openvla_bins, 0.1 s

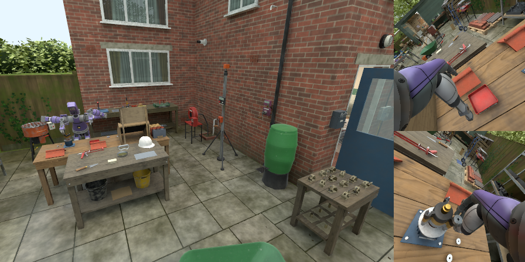R -2162 41 3119, -2 94 34, 24 33 -91, 18, tips 13 30 124, 24 63 126, 7 62 125, -10 41 57. L -1789 -125 3238, -1 94 34, -41 -31 86, 72, tips 15 12 123, 15 -106 124, 6 -44 74, -10 -40 66. Base. Camera 2097, 1 -94 -34

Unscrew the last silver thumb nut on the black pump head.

128 128 128 128 139 132 51 128 127 128 128 128 128 128 128 128 128 128 128 128 128 128 128 128 128 191 128 128 128 128 128 128 128 128 128 128 128 128 128 128 128
